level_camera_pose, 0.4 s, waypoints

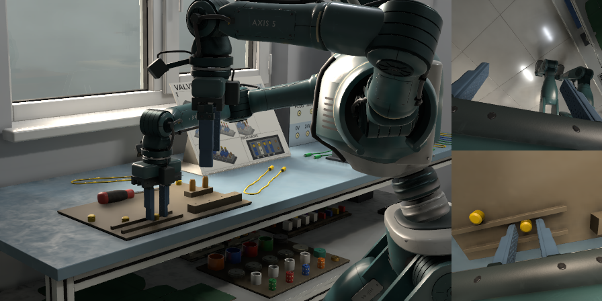R -152 450 1429, -1 100 0, 70 1 72, 29. L -22 216 1020, 0 100 0, 8 0 100, 110. Base. Camera 475, 0 21 98, 100 -1 0
R462612607499600500570501572029 L494554505500600500508500600110 B500500500

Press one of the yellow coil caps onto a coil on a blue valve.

R462612607500600500570500571000
